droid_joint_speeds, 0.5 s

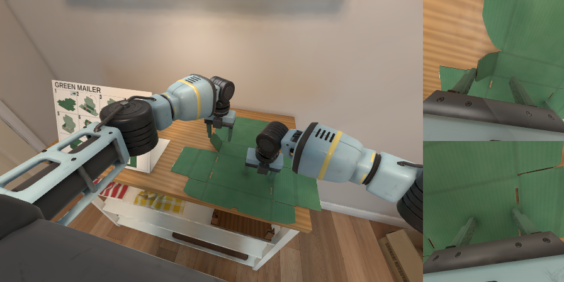R joints 98 16 -95 78 76 -77 64, 545 -55 16, 11 0 -99, 1 -100 0, 80. L joints 103 5 -90 36 87 -84 29, 652 120 73, 0 -2 -100, -3 -100 2, 74. Torso joints 461. Base. Head 15 44. Camera 155 22 532, 70 19 -69, 26 -97 0

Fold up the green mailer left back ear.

[0.00, 0.00, 0.00, 0.00, 0.00, 0.00, 0.00, 0.27, -0.05, 0.36, -0.02, 0.23, -0.06, 0.02, -0.12, 1.00, 0.001, 0.000, 0.000, 0.000, 0.00, 0.00]
